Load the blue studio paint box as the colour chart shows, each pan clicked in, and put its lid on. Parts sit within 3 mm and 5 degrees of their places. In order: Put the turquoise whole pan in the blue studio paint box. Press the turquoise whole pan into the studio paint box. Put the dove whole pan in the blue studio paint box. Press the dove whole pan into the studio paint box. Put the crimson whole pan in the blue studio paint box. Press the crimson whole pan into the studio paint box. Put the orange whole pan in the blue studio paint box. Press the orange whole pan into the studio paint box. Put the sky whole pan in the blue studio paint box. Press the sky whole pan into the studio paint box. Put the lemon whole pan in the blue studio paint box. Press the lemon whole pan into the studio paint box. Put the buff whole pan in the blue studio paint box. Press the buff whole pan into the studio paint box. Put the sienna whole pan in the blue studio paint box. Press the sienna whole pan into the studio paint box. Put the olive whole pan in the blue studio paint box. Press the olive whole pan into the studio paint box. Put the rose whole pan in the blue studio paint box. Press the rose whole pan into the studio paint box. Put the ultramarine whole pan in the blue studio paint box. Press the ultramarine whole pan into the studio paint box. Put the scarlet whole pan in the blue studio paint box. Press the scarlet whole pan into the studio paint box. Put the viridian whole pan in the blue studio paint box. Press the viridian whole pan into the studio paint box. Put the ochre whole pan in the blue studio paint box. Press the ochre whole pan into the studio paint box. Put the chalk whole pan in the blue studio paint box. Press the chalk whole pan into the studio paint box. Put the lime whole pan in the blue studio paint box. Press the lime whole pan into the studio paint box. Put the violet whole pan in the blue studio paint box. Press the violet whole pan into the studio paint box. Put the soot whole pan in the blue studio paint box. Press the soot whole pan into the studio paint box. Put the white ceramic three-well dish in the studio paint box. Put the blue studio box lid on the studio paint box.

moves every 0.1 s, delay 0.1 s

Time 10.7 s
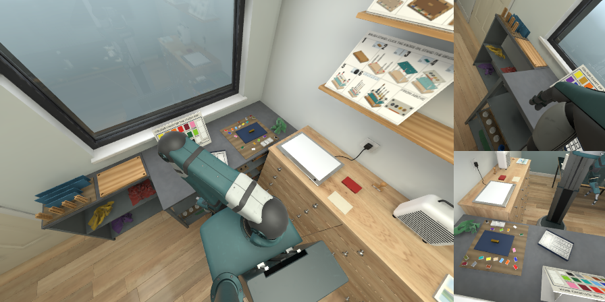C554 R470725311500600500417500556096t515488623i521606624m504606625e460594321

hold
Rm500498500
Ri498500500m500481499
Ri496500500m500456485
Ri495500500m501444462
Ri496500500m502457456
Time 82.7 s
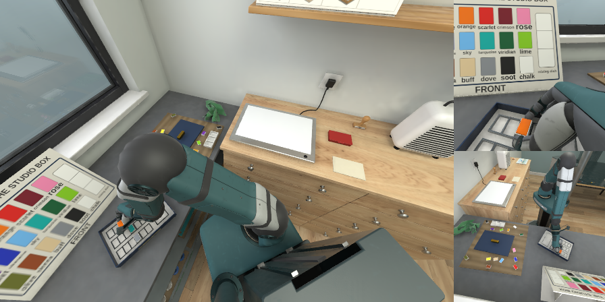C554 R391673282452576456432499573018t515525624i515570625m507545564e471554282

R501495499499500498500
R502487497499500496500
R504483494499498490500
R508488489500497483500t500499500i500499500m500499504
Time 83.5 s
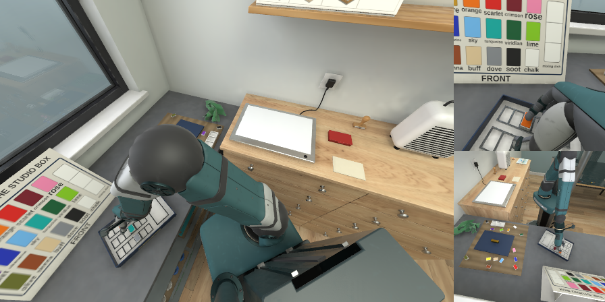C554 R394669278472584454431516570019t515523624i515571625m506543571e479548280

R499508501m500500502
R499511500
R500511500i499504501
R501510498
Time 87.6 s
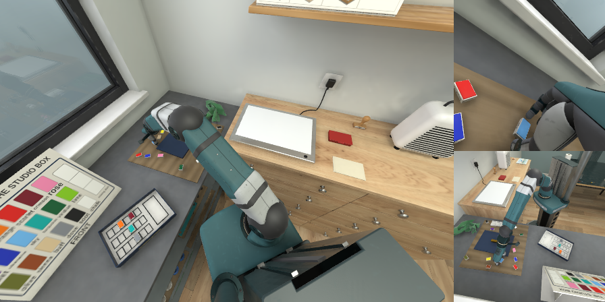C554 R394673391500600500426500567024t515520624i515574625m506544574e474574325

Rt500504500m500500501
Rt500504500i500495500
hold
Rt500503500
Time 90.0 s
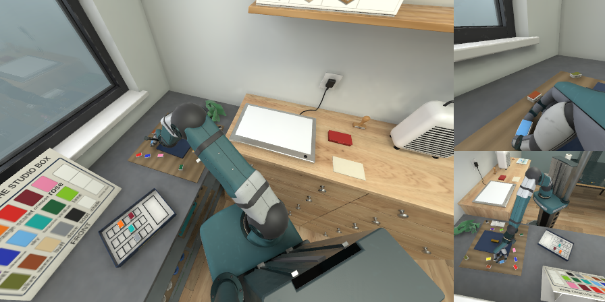C554 R392674392431573495492500600016t516524625i515567625m506543573e476573326

hold
R500501500500500500500t498504499i500497500
Rt498506498i501495499m500500498
R500500500t498507498i501494499m500500497
R500494500i501493499m500500497
R500487500m500500497
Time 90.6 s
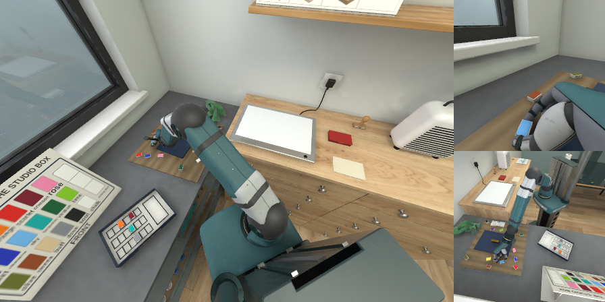C554 R392674392431573495492500600015t516525624i516566625m506544571e476573326

R500483500t500505499i500494499m500500497
R500484500m500500497
R500489500t501506499
Rm500501498
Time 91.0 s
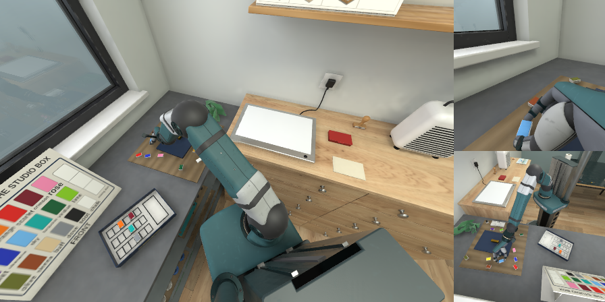C554 R392668392431573495492500600015t514525624i515566626m506544567e478568324

hold
hold
R500494489500499500500i501494498m500500499
R501490476500497500500
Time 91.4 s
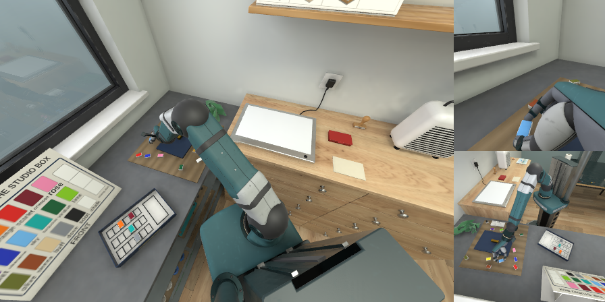C554 R392667391432573495492500600015t514525624i515566626m506545565e478568324

R503490457500495501500
R504495443500494501500
R504499433499492501500
R503500430499491501500
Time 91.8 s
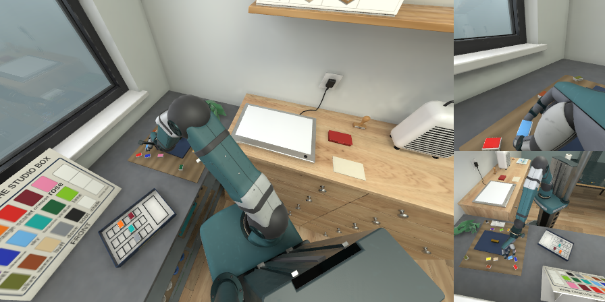C554 R394664369431572489484500599015t514525624i515566625m507544565e480559314

R503501428499490501500
R502501428499490502500
R502500427499489502500
R502500427499489501500
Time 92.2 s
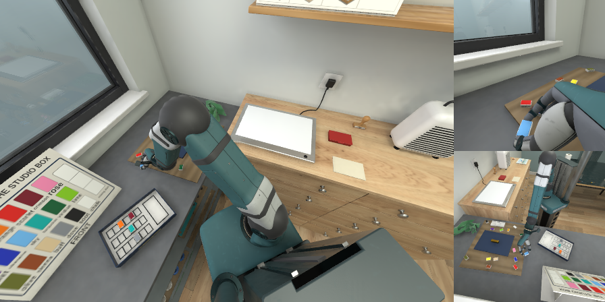C554 R395664345432570481472500596015t514525624i515566625m507544565e480554306

R502500427499488501500
R502501427499487502500
R502501427499487502500
R502500427499486501500
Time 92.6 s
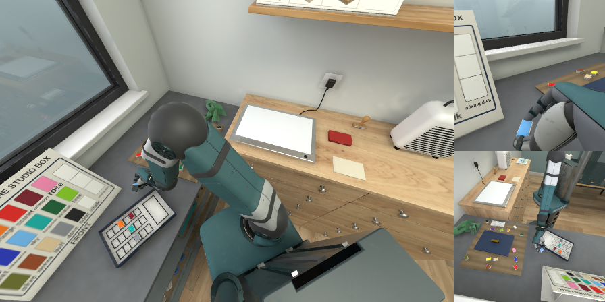C554 R397664313435569468455500589015t514525624i515566625m507544565e479550293

R502500427499486501500
R503501428498486501500
R502503435498487501500
R501504446499489501500
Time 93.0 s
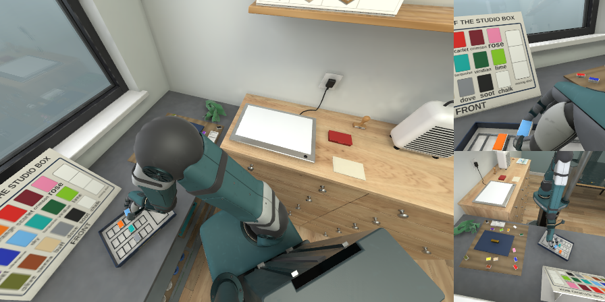C554 R399664288441568456441500581015t514525624i515566625m507544565e479549285

R501511461499492501500
R501515474499495501500
R500512486
hold
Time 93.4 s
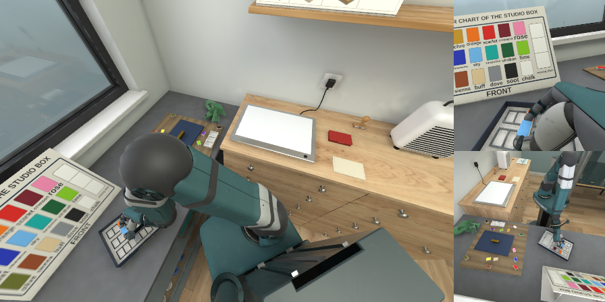C554 R399669274444567450433500574015t514525624i515566625m507544565e475551279

R500500498
hold
R500501499500500500500
R500505500
R500509500501499499500
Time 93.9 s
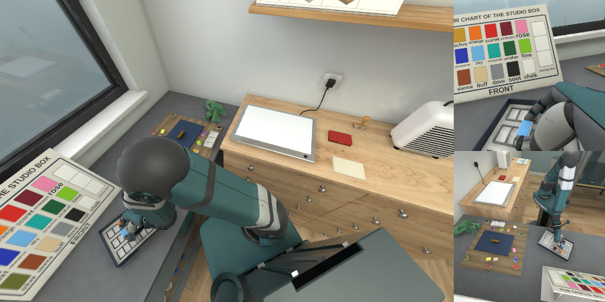C554 R399669274445566450433500574015t514525624i515566625m507544565e473552279

R500509500
R500507500
hold
hold
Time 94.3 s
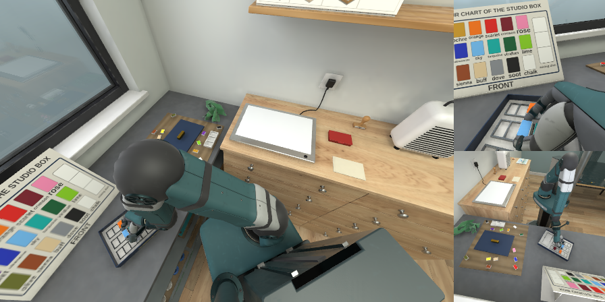C554 R399673273445567450432500574015t514525624i515566625m507544565e471554279

hold
Rt501505499i501495499
Rt500502500i500498500
Rt500499500i500501500
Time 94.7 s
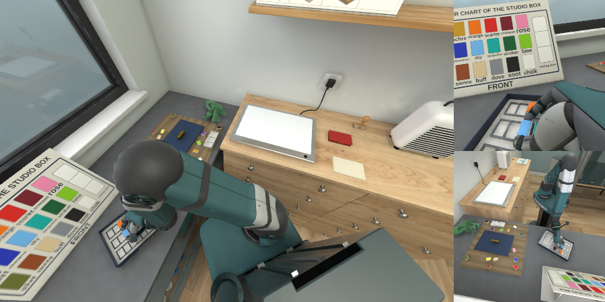C554 R399673273446567450432500574015t514526624i515567625m507544565e471555279

Rt500497500i500503500
hold
Ri500501500
Ri500501500m500499503
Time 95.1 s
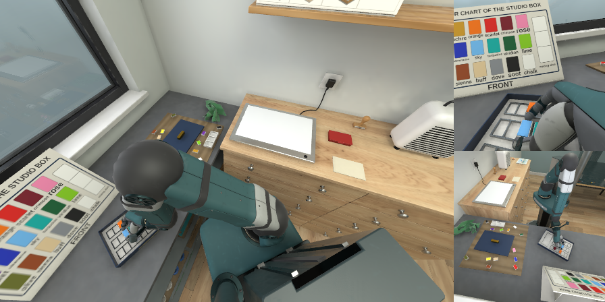C554 R399673273446567450432500574019t514523624i515570625m507544565e471555279

Ri500501500m500499506
R501498500500500499500t501500500m500500506
R502490498500500497500i500501500m500500506
R504483496500499493500
R508485492501497486500
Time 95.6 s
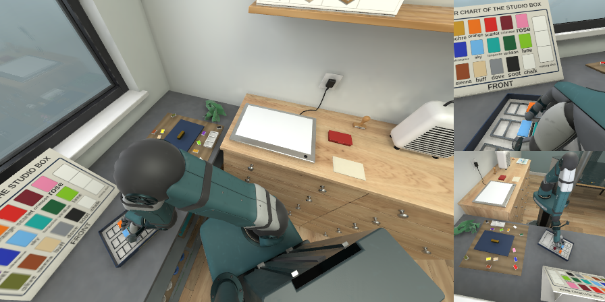C554 R399672273447568450432501574019t515523624i515571625m507544571e473553279

R510492489501496480500m500500502
R507499492501497485500
R503504497
R500508500
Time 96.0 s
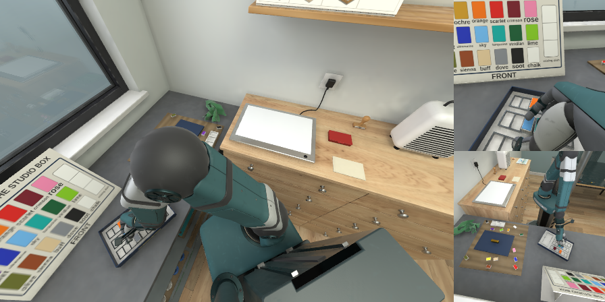C554 R403669270465578449431515571019t515523624i515571625m507543574e482546277

R499508500
R499510500
R500512500i499503501
R500511499
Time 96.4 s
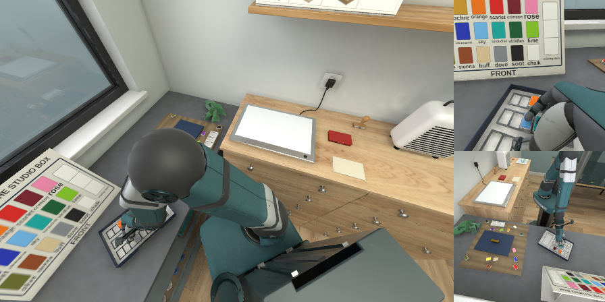C554 R402670271464578449431514571017t515523624i517567624m507543574e479547277

R501510497499500498500i498507502
Ri497508502
Ri496510502
R501507497i496511502
R502497499499501497500i496512502
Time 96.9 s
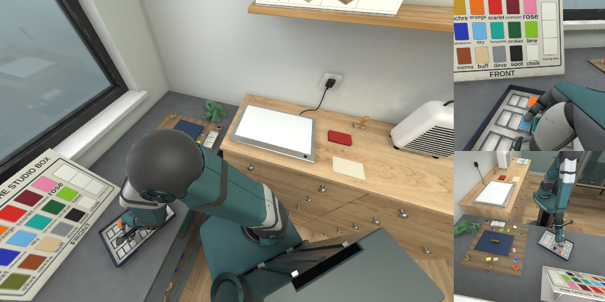C554 R402670271463578449431514571016t515523624i517565624m507543574e479547278

R502485506499502498500t500498501i495515502
R501481524500506500500t500498500i496514501
R501484543500510501500i500501499
R501492558501513502500i502494499
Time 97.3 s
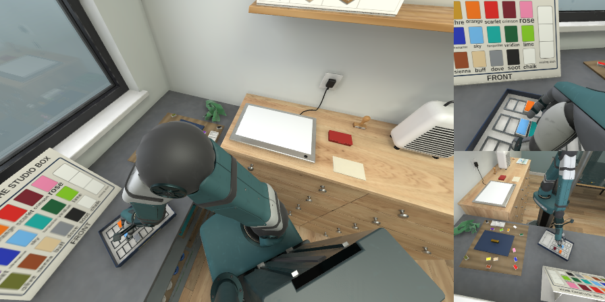C554 R403666275462578450434515574025t515522625i513579626m507543574e485544279

R501497565501514502500
R502499569501515502500
R503500571502515503500i501498500
R503500572502514503500i500499500
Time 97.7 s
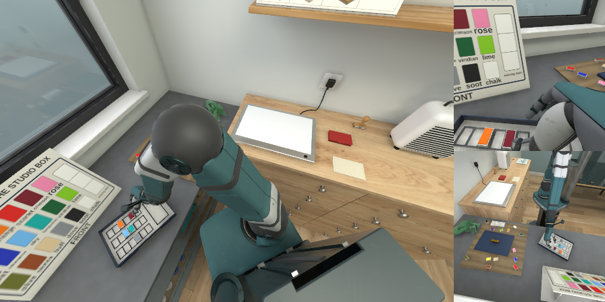C554 R403663299452577459449513585022t515521624i515574625m507543574e486544287

R503501572502514502500i500499500
R502501572502513502500
R503500572502513502500
R503500572503512502500
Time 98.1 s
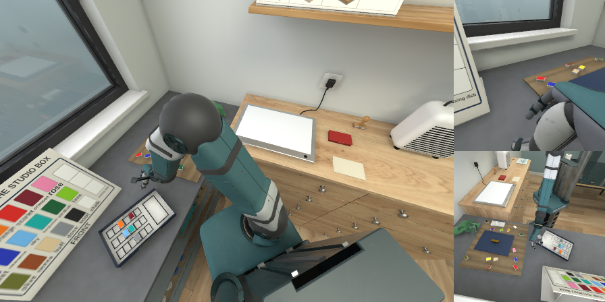C554 R403664331442576472467509594022t515521624i515573625m507543574e485548300

R503500572503512502500
R503501572503511502500
R503501573502511502500
R503500572502510501500
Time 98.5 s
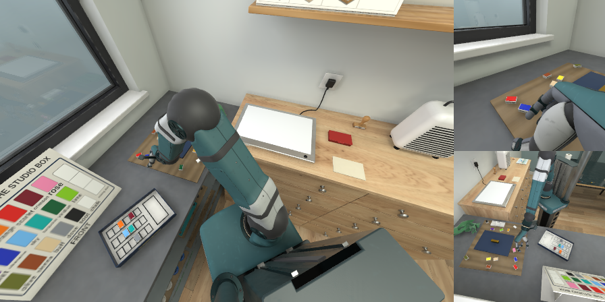C554 R403663355437576482480506598022t515521624i515573625m507543574e485551308

R503500572503509501500
R503500572503509502500
R503501571503508502500
R503501563503507501500
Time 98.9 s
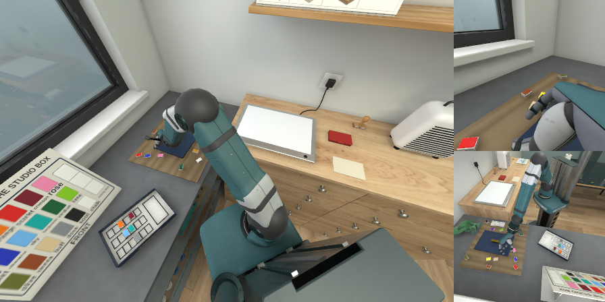C554 R403664384434575493493504600022t515521624i515573625m507543574e484559319

R503503553502506501500
R503507539502504501500
R502511527502503501500
R502509514
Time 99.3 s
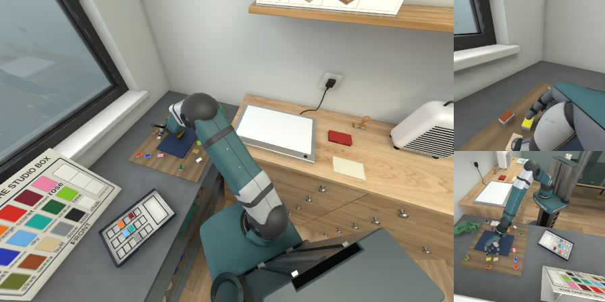C554 R404666406433574500501501600022t515521624i515573625m507543574e483569329

R502504506
hold
hold
hold
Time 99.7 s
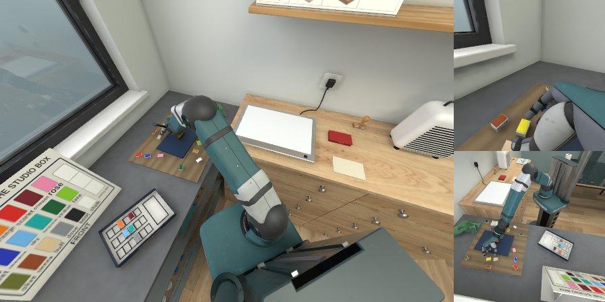C554 R404667409433574502502500600022t515521624i515573625m507543574e483570330

hold
R497503508
R494507514500501500500
R494511514
R496511509
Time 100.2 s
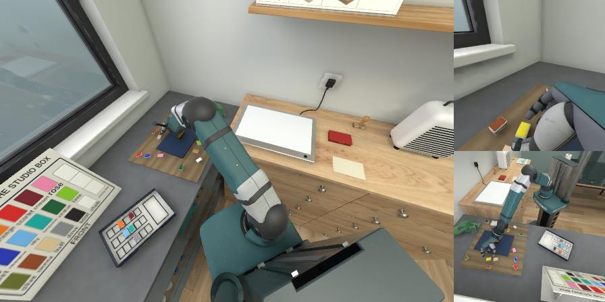C554 R403669412433574502503500600022t515521624i515573625m507543574e481574332

R499511504
R500511501
R500508500
hold
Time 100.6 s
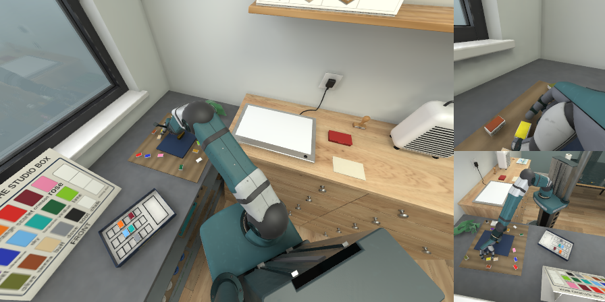C554 R402673414433574502503500600022t515521624i515573625m507543574e481577334

hold
Rt500504500i500495500
hold
Ri500495500
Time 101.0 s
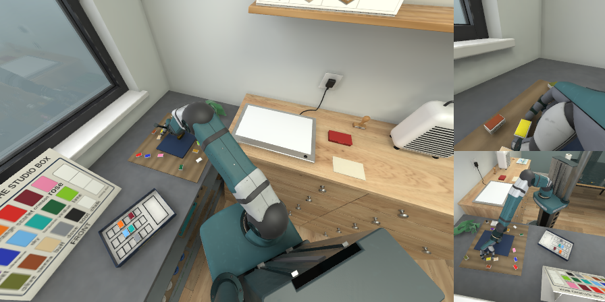C554 R402674414433574502503500600020t515522624i515571626m507543574e480578334

Rt500503500i500496500
Rt500503500
Rt500499500i500498499
Rt500503500i501495499m500500498
Rt500504499i501494498m500500497
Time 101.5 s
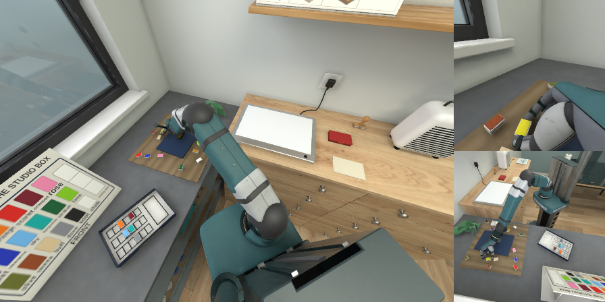C554 R402674414433574502503500600016t516525624i515568626m507543574e480578334

R500499500i500496499
R500494500t500503499m500500497
R500487500i500497500m500500497
R500482500
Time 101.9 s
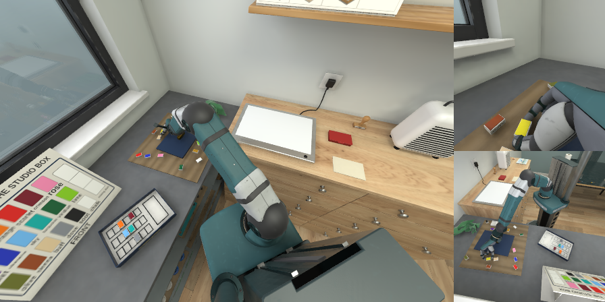C554 R402673414433574502503500600015t516525624i515566625m507543571e481577334

R500483500m500500498
R500490500
hold
hold
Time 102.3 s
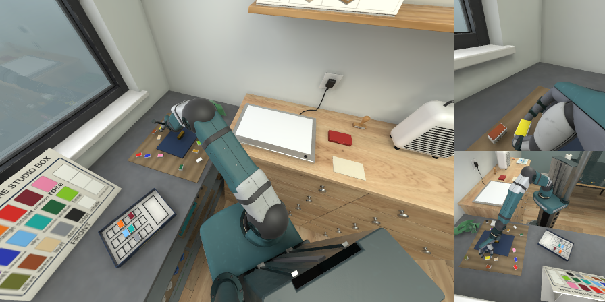C554 R402667414433574502503500600015t516525624i515567626m507543569e482574332

hold
R499495490500499500500
R497490477500497500500
R495490459500495500500
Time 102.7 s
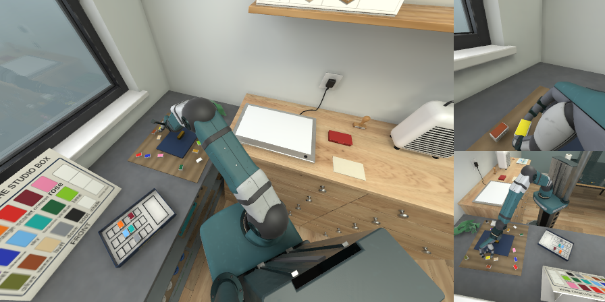C554 R402666411433574502502500600015t516525624i515567626m507543568e482573331

R493495445500493500500
R490499436500492500500
R489500432500491500500
R489500431499490500500t500505500i500495499
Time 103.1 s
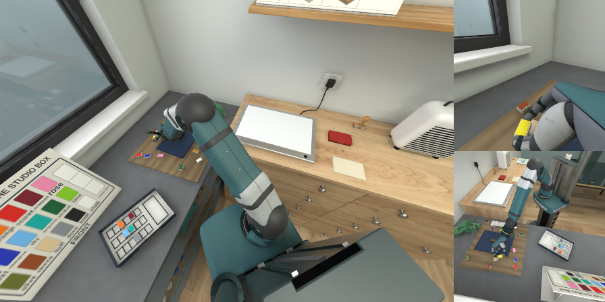C554 R399664389433574495493500600015t516525624i515567626m507543568e482564323

R489500431499490500500m500501499
R489500430499489500500t500506499i501494499m500501498
R489500430500489500500t500508498i501493498
R488500430500488500500m500500498
